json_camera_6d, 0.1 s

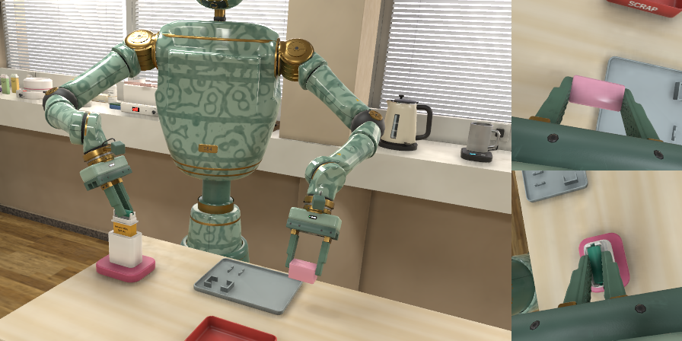R -310 92 1058, 41 91 6, -40 24 -88, 14. L 106 210 985, -25 95 -20, -91 -16 38, 57. Base. Camera 563, 6 -96 -28
{"right": {"position": [-0.310, 0.092, 1.058], "rotation": [0.821, -0.335, -0.462, -0.400, 0.241, -0.885], "gripper": 0.014}, "left": {"position": [0.106, 0.210, 0.985], "rotation": [-0.328, -0.276, -0.903, -0.910, -0.165, 0.381], "gripper": 0.057}, "base": [0.000, 0.000, 0.000]}

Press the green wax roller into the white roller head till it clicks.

{"right": {"position": [-0.311, 0.103, 1.062], "rotation": [0.819, -0.325, -0.474, -0.409, 0.251, -0.878], "gripper": 0.000}, "left": {"position": [0.106, 0.211, 0.985], "rotation": [-0.328, -0.276, -0.903, -0.910, -0.165, 0.381], "gripper": 0.047}, "base": [0.000, 0.000, 0.000]}
